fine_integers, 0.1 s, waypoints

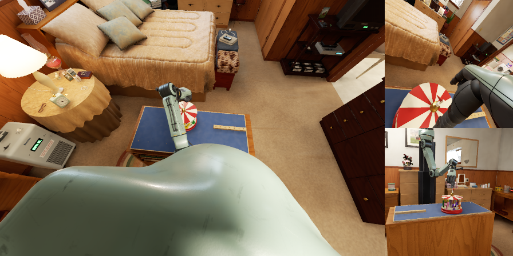R 596 298 1022, 3 0 -100, 97 -25 3, 80, tips 20 -13 147, 20 120 150, 8 52 89, -13 49 79. Base. Head 21 62. Camera 68 24 1726, 45 17 -88, 37 -93 0
59571,29791,102165,24690,19130,296,8044,1994,-1336,14741,1972,12007,14991,801,5230,8931,-1328,4881,7949,0,0,0,3743,10807

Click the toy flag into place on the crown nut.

59649,29789,102096,24552,19295,408,7272,1995,-670,14847,1960,11435,14999,800,5240,8856,-1326,4881,7960,63,-1,7,3567,10810
